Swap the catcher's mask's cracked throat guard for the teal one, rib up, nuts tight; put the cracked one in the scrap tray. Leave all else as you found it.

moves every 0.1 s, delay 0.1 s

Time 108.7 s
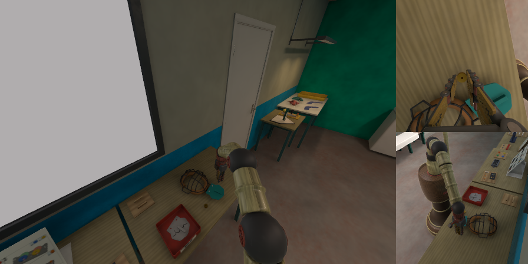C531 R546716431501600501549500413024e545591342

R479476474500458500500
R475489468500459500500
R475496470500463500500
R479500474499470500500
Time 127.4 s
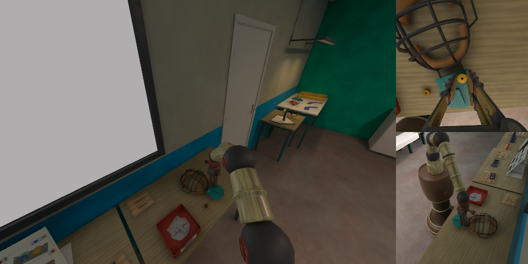C531 R531715416500600500582500557025e538580333

R501498499500518500500
R501498499500506499500
hold
R500499498500500500500
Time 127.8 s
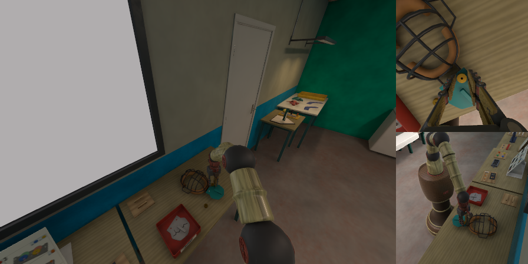C531 R531715416500600501594500534036e538580333

hold
hold
R500498499
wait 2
R500497499500477500500
R500496499500454500500
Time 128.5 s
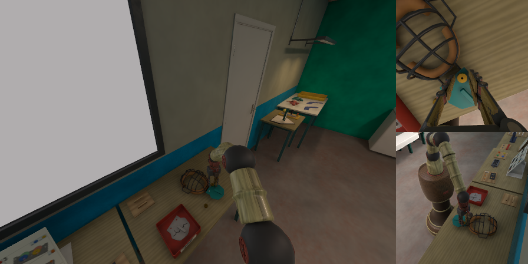C531 R531715416500600500594500535038e538580333

R500496499500444500500
R501496499500443500500
R501496499500443501500
R501496499500443501500
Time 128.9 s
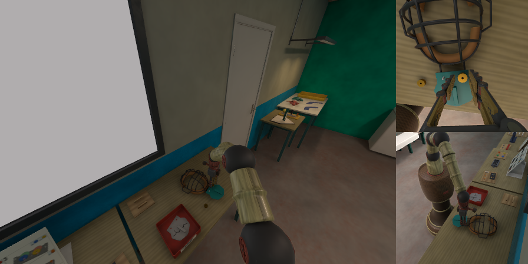C531 R531714416500600500548500588038e538580333

R500497499500443500500
R500498499500443500500
R500498499500443500500
R501498499500443500500
